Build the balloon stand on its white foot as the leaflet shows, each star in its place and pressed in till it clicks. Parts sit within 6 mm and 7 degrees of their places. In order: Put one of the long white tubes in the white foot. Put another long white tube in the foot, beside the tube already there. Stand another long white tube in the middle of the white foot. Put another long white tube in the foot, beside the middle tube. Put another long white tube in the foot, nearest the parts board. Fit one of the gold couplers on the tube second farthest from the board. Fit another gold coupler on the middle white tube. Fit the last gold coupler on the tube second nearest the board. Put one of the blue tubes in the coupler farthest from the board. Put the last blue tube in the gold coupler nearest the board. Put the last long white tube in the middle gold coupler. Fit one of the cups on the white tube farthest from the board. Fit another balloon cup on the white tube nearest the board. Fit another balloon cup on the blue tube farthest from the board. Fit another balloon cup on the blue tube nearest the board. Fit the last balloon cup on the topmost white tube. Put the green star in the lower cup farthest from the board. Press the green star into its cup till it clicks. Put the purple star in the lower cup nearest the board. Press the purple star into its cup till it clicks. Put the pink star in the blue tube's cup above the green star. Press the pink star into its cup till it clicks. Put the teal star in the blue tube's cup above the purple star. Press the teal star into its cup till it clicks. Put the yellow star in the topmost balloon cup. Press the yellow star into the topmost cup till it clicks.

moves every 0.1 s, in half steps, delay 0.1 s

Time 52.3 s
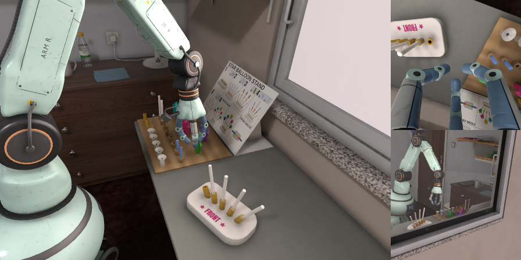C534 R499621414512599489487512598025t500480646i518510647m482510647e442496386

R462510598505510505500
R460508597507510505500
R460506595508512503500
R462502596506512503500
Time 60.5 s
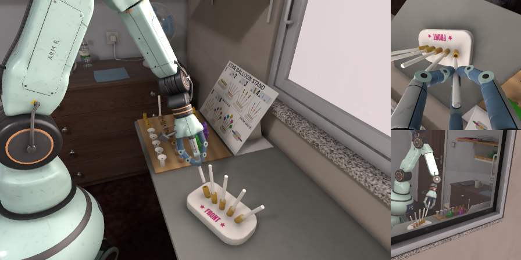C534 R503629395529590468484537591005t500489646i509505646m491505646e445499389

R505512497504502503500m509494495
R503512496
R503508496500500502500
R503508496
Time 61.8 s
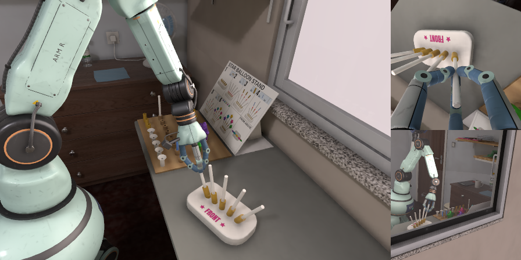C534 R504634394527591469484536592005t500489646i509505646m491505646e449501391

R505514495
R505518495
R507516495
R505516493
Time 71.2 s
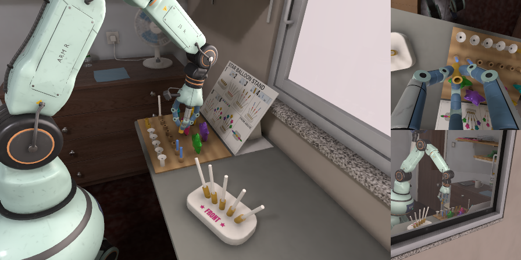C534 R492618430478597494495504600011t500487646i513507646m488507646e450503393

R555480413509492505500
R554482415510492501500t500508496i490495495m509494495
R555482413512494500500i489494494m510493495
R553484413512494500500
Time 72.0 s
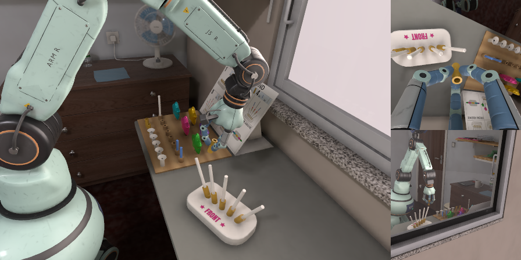C534 R516610391475596510485486598011t500487646i512508646m488506647e459502376

R553488413509496491500
R553492413507498491500
R551496414505500493500t500507497i492495496
R542502429505500493500t500508496i491495495m510495495
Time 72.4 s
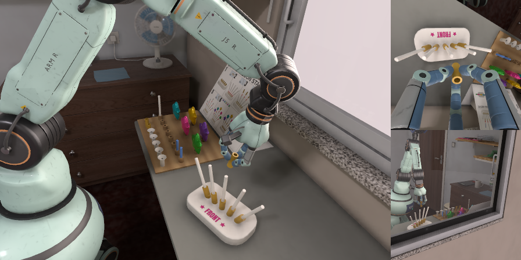C534 R528607372480597517482480596012t500487646i513507646m488507647e465505367

R534508444t500509496i490494495m511494494
R521516465502500498500t500508497i491495496m509495495
R508522483t500506497i493496496m507496496
R503516494
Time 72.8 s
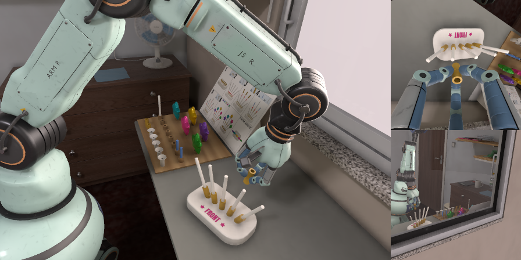C534 R536610359483596520481477595011t500487647i513507646m488507647e471509360

hold
R500500502
hold
hold
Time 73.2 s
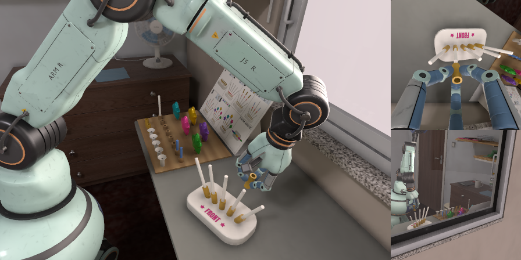C534 R536611359483596520481477595012t500487646i513507646m488507647e471509360

R498506500504500499500
R498514500506500499500
R496518501506502499500
R496518501506502499500
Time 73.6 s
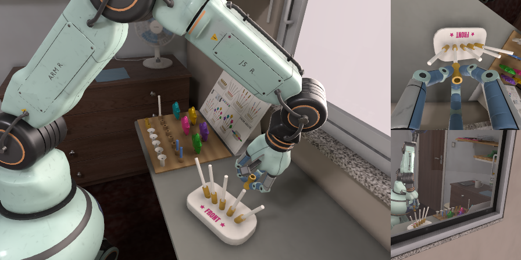C534 R536612359483596522481475595012t500487646i513507646m488507647e472510360

R498514502
R500510502
R498508502
R498508502
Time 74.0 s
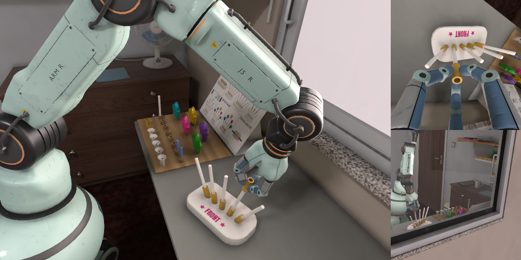C534 R535615360484596525481472594012t500487646i513507646m488507647e472510359

R498510502
R498510502
R500506500
hold
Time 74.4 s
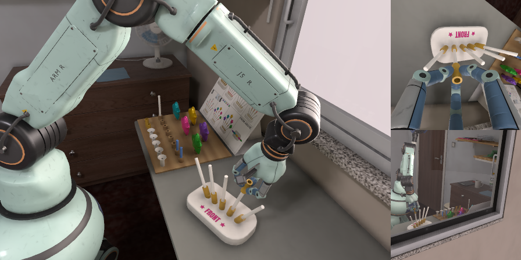C534 R535618360484596525481472594012t500487646i513507646m488507647e473511359

hold
hold
R498508502
R497514504
R497516504
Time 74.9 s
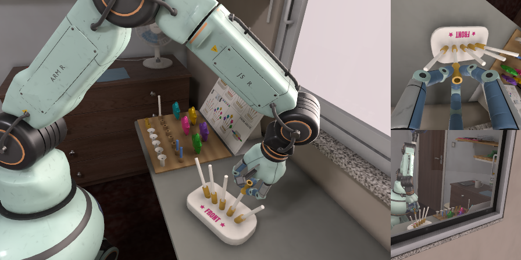C534 R534618360484596525481472594012t500487646i513507646m488507647e473511359

R497516504t500505498i495497498m506497497
Rt500502499i498499499m502499499
Rt500499500i501501500m499500500
Rt500496500i503501500m497501500
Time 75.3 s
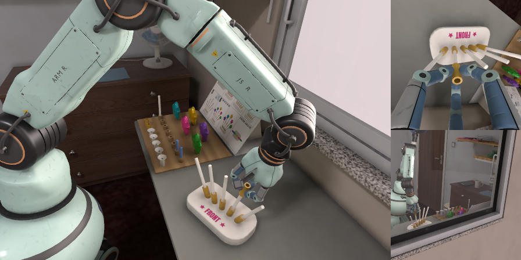C534 R534621361484596525481472594013t500486646i513508646m487508647e474512359

Rt500495500i504502500m496502500
R500502500t500491500i508504500m492505500
Rt500493500i505503500m494504500
Rt500496500
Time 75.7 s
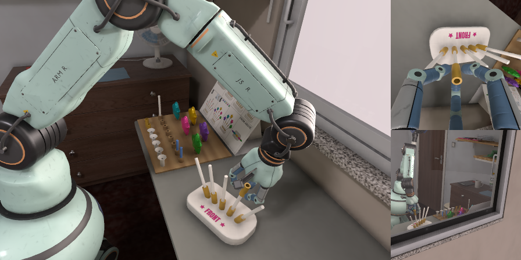C534 R534621361484596525481472594029t500478646i520511646m481511647e474512359

Rm499500500
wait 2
R503482496
R505462491
R503458492
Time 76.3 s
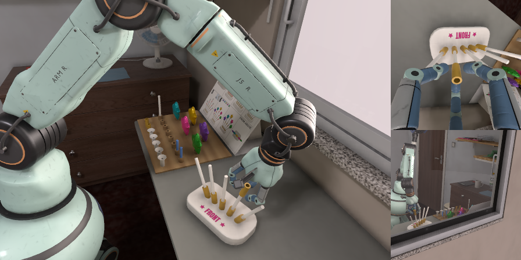C534 R534620360484596525481472594030t500477646i520512646m480511647e473512359

R496462499498502500500
R482472516
R467482536497502504500
R452490556495504507500
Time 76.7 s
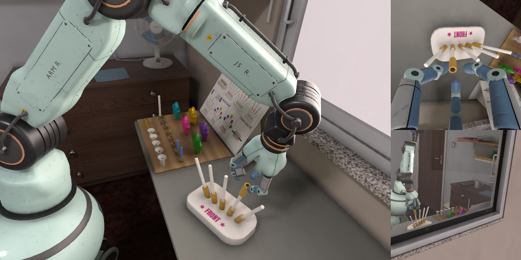C534 R533612361485596524482473595030t500477646i520512646m480511647e469508360

R442496570490504511500
R434500580488504510500
R434504584488506510500
R436508582488506510500
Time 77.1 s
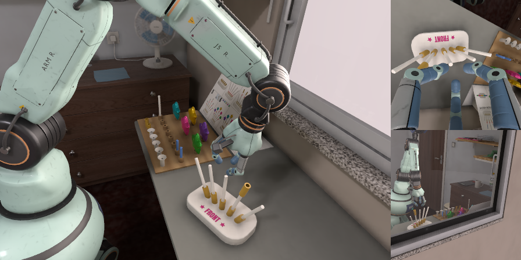C534 R520611375479596518487479597030t500477646i520512646m480511647e461502368

R436510584486506510500
R438510584485506506500
R437510586485506504500
R437512586486506502500
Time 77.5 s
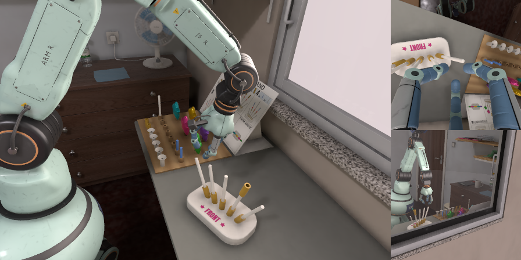C534 R504613395474596508493490599030t500477646i520512646m480511647e453499378

R440514584486506500500
R441514587486506498500
R443514587486506496500
R443514587489506494500
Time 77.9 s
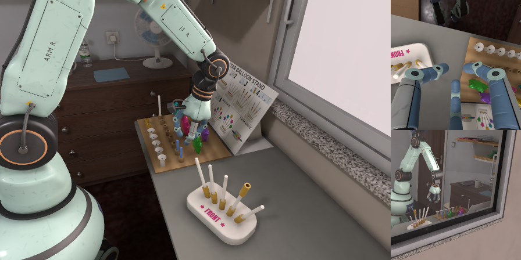C534 R493616412475597499497500600030t500477646i520512646m480511647e448499385

R443516587491508493500
R443518587493510491500
R445518589495510489500
R445518589495510489500
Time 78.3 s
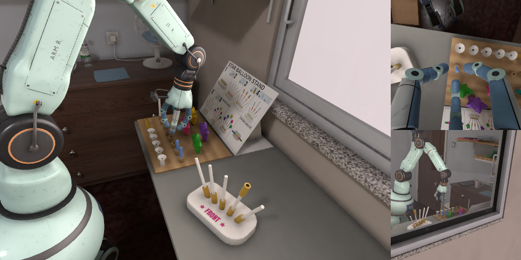C534 R480619431481598492503508600030t500477646i520512646m480511647e444500393

R447518587497510490500
R447522589499512490500
R447522589503512490500
R449522588505512491500
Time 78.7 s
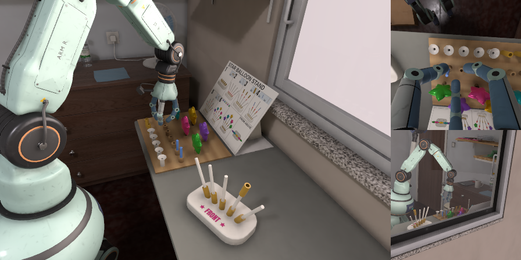C534 R468624450488599491512511599030t500477646i520512646m480511647e440503403

R451524590506512489500
R453526590505512491500
R455528591507512493500
R455532589509512493500
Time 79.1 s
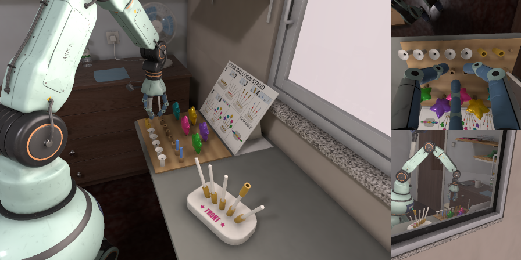C534 R456630472496600495522506597030t500477646i520512646m480511647e436511416

R458536585509512493500
R465540578509510495500
R472540567507508497500
R481540546504506499500
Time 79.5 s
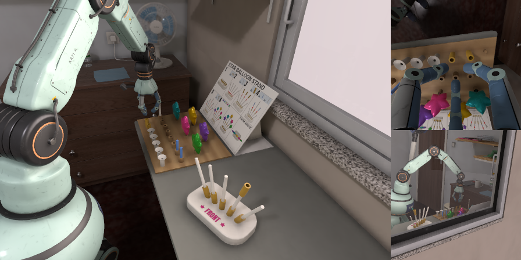C534 R447638491500600500530500595030t500477646i520512646m480511647e432520427

R490536525502504500500
R496522512502504500500
hold
hold
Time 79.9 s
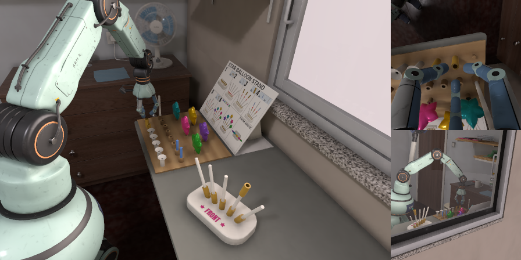C534 R445644496500600501533499594030t500477646i520512646m480511647e432524431

hold
R502512498
R504526499
R502536500
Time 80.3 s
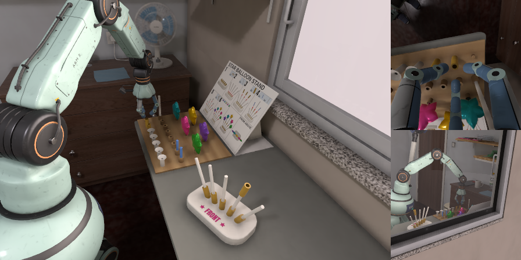C534 R445644496500600501534499594030t500477646i520512646m480511647e432525431

R502540500
R500536500
R500526500
R500514500
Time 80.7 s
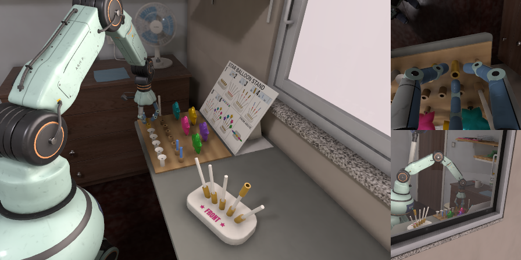C534 R446653496500600501534499594030t500477646i520512646m480511647e433529434

hold
hold
Rt500505500i497498500m504498500
hold
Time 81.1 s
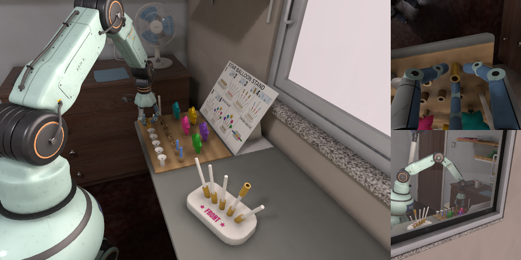C534 R446654496500600501534499594029t500478646i520512646m481511647e433530435

Rt500505500i497498501m505498500
Rt500505500i497498500m505498500
Rt500505500i496498500m505497500
Rt500505500i496498500m505497500
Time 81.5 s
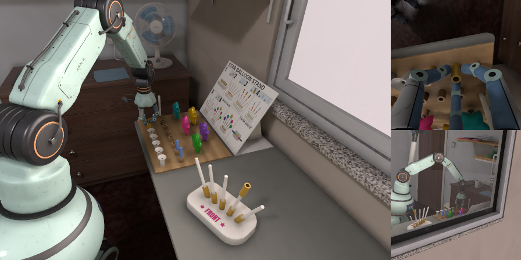C534 R446654496500600501534499594019t500484647i517509647m486509647e433530435

Rt500499500i496498500m505497500
R500500500i496497500m501499500
Rt500504498i496498498m504498497
Rt500509497i493496496m508496495
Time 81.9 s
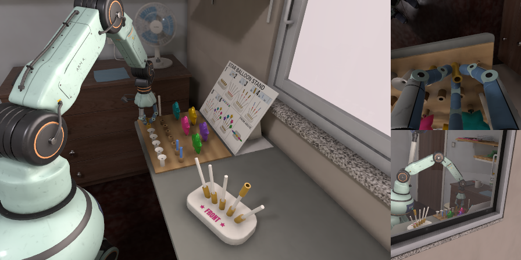C534 R446654496500600501534499594014t500484647i514507647m488506647e433530434

Rt500510496i491495494m510495494
Rt500506498i492496496m508496496
hold
hold
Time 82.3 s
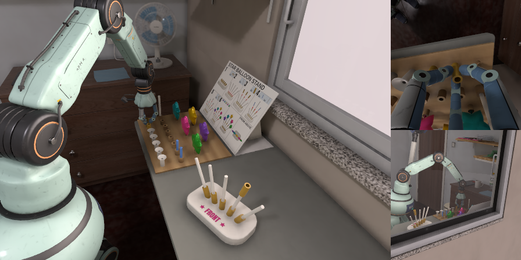C534 R446654495500600501534499594012t500487646i513507646m489506646e433530434

R500482500
R502462498
R507450493500496500500
R517448482502494500500
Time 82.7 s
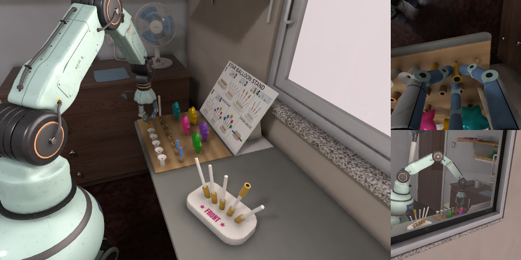C534 R446649495500600501533499594012t500487647i513508646m489506646e433528433

R536450463500492500500
R551458443498492500500
R562466430496492501500
R568472423494490501500
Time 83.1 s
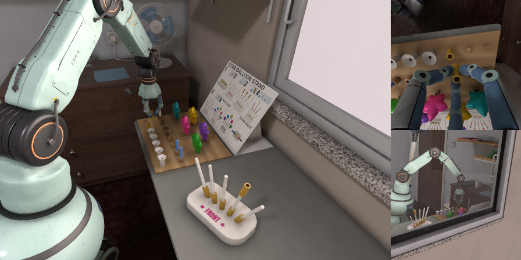C534 R457638484500600501527499596012t500487647i513508646m489506646e437517422

R566476418493488503500t500507497i491495496m509496496
R564480416493486503500t500508496i490495495m510496495
R564480418493486503500t500509496i489494494m512495494
R562480416493484503500t500508496
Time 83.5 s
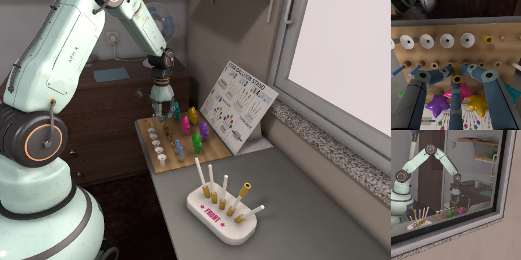C534 R471633466498600497517503598011t500488646i513508646m489507646e442511413

R563478414495484503500
R561478414497484504500i490494494m511495494
R559478413497482504500
R556476415497482504500
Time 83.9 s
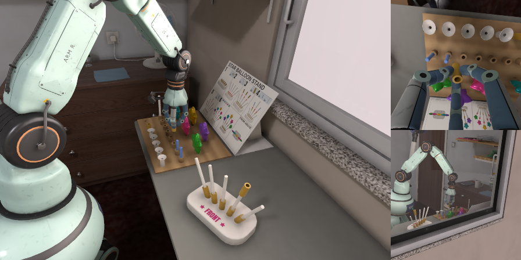C534 R484629447495600495504505600011t500488646i513508646m489507646e446506402

R554474415499484504500
R555472411500484502500
R553472411502484500500
R551472412502486500500
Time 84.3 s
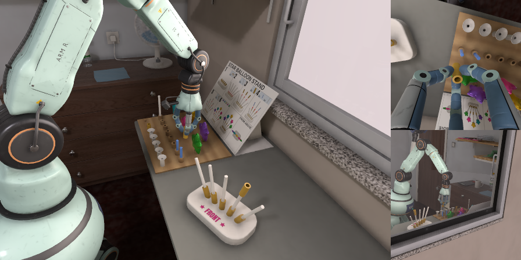C534 R495623430494600495493504600011t500488646i513508646m489507646e448503395

R551470412502486500500
R549468412502488498500
R549466410503490496500
R545466409503490496500
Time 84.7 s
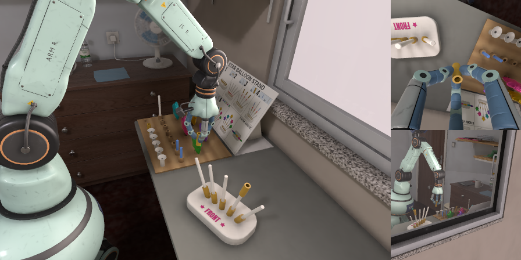C534 R506616410495600498483501599011t500488646i513508646m489507646e448499385

R543466409503492494500i489495495m511496495
R543466409501494494500
R541468411499498492500
R538472415499500492500
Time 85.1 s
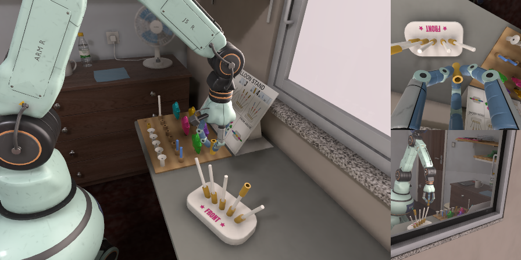C534 R516609390498600500478500598011t500488646i513508646m489507647e447496377

R531480426
R525492441498502498500
R515510464498502500500
R508522483498500502500t500505497i492496496m508497496
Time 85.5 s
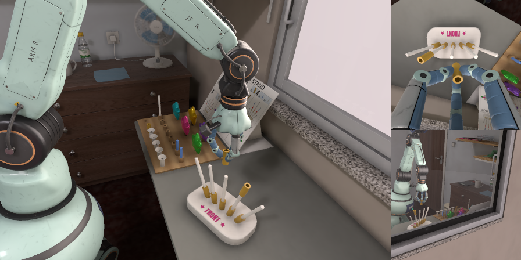C534 R522606375501600500479500598011t500488646i513508646m490507647e448495372

R503516494
Ri491496496
R500500500500500500500
hold
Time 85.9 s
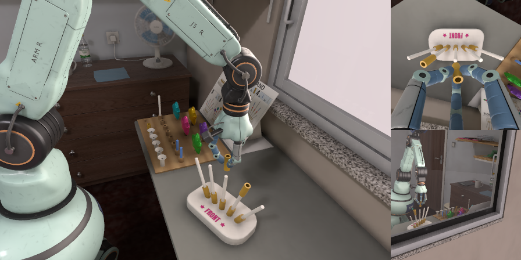C534 R523609374501600499479501598011t500488646i513509646m489507647e451497372

R500502500
R500506498504500501500
R503510496508500503500
R503512494510500503500
R503512496510500501500
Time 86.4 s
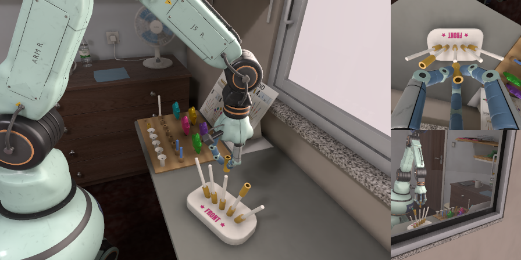C534 R523610374499600502479498598011t500488646i513509646m489507647e452497371

R501514496508500501500
R500516498506500501500
R500514498
R500510500
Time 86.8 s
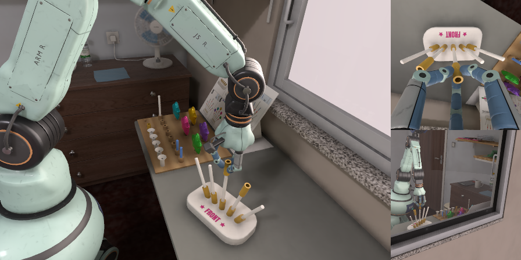C534 R523613373498600508479492597011t500488646i513509646m489507647e455498370

R500508500
R500508500
R500510500t501504498i490496495
R500510500
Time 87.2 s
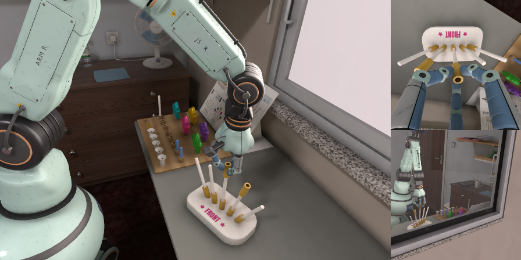C534 R523615373498600508479491597011t500488646i513509646m489507647e456499370

hold
hold
hold
R500508500
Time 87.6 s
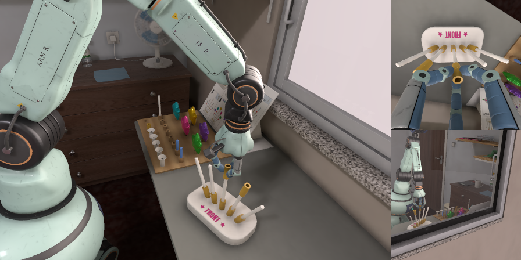C534 R523616373498600508479491597012t500487646i513509646m489507647e456500370

R500516500
R500518500
R500516500t500503499i493497497m506498497
Rt500501500i497499499m502499499
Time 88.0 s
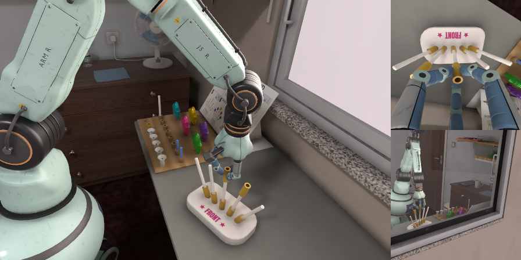C534 R523619373498600508479491597012t500487646i513509646m489507647e458500370

Rt500499500i501501500m499501500
Rt500497500i503502500m497502500
Rt500495500i504502500m496503500
R500502500t500491500i507504500m492504500
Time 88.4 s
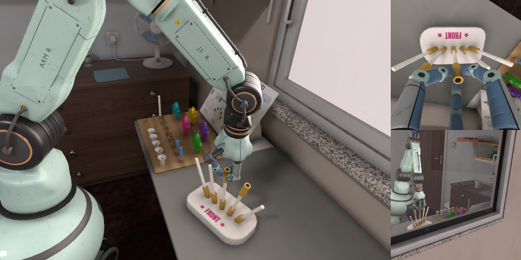C534 R523620373498600508479491597018t500484646i516510646m486509647e458501370

Ri504502500
Ri502500500
Rm498500500
hold
hold
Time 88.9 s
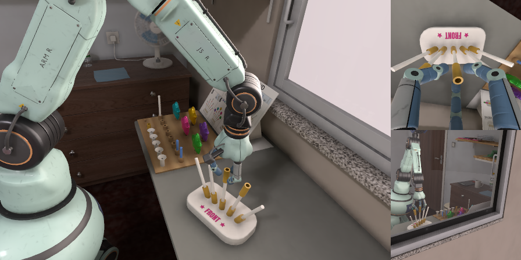C534 R523620373498600508479491597030t500477646i520512646m480512647e459501370

R500480498
R500460498
R496456499500502500500
R489464507
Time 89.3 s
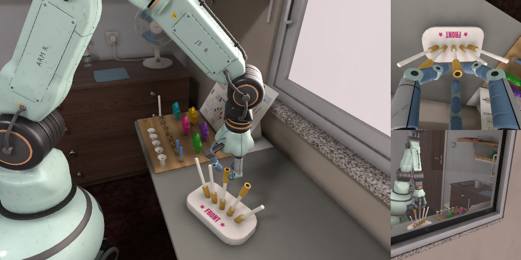C534 R523613373499600509479491597030t500477646i520511646m480511647e455498370

R477478521500502502500
R462494539499504504500
R447506557497506506500
R436514570495506509500
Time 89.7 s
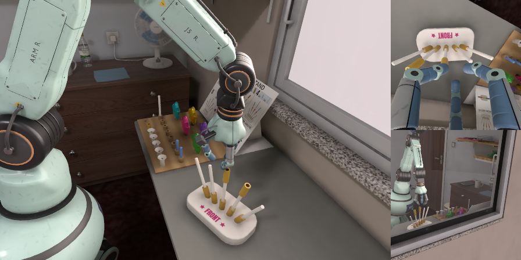C534 R515611381496600508482492598030t500477646i520511646m480511647e449496372

R432518577495508509500
R434522582495512509500
R436522582493514509500
R436524582493512507500
